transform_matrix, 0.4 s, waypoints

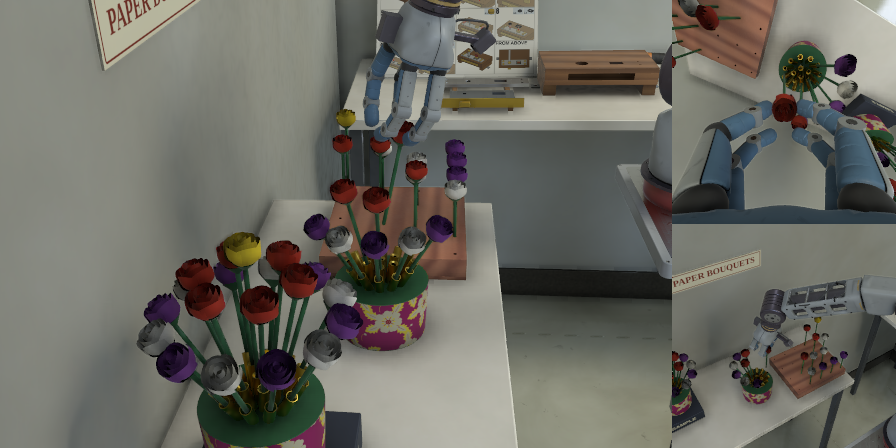R 767 305 248, 32 -4 -95, -39 90 -17, 23, tips 18 -18 146, 18 20 146, -18 17 145, -18 -17 145. Camera 705 1178 575, 14 -87 -47, -99 -13 -5
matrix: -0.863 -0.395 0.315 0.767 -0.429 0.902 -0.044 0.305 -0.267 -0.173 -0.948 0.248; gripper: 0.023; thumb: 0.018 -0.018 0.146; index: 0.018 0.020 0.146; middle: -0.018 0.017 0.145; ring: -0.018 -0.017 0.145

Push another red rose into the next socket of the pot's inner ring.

matrix: -0.864 -0.370 0.341 0.743 -0.413 0.909 -0.060 0.359 -0.288 -0.192 -0.938 0.234; gripper: 0.007; thumb: 0.018 -0.015 0.146; index: 0.018 0.015 0.145; middle: -0.018 0.015 0.145; ring: -0.018 -0.015 0.145
